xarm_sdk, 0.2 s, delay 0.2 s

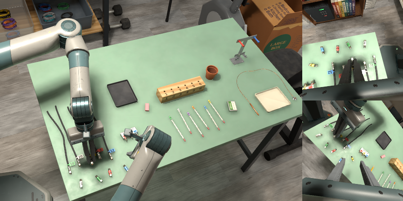R 668 -53 958, -13 43 -89, 63 73 26, 55. L 504 -17 844, 6 -33 -94, -98 -17 0, 9. Camera 473 -627 2071, 22 56 -80, 97 -22 11
right.set_servo_cartesian([668.1, -52.8, 958.0, 163.7, -21.4, 145.4])
right.set_gripper_position(364)
left.set_servo_cartesian([503.6, -16.6, 843.7, 179.9, -19.8, -80.0])
left.set_gripper_position(60)

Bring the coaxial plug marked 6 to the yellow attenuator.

right.set_servo_cartesian([667.9, -53.0, 958.0, 163.7, -21.4, 145.4])
left.set_servo_cartesian([520.4, 12.1, 947.3, 171.0, -16.3, -75.1])
left.set_gripper_position(0)
